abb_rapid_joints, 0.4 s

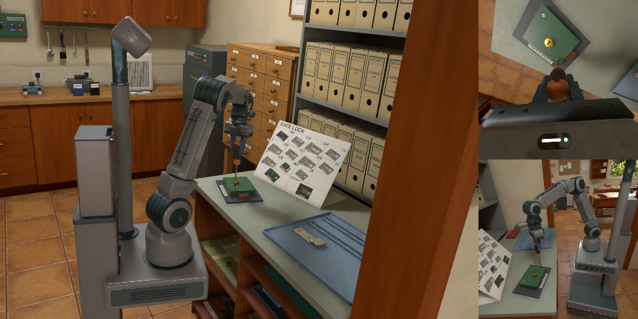R joints -26 20 33 91 -11 72 16, 369 388 211, 0 1 -100, 71 -70 0, 32. Torso joints 390. Base. Camera -33 -1119 750, 25 91 -35, 97 -24 7
MoveAbsJ [-26.3,20.0,32.6,91.1,-11.1,71.8,15.5], vmax, fine, tool0;
g_MoveTo 31.5;
Set_torso [390.1];
Set_base [0.0,0.0,0.0];

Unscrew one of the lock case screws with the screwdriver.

MoveAbsJ [-33.9,18.4,22.4,91.4,-7.1,71.3,67.5], vmax, fine, tool0;
g_MoveTo 21.8;
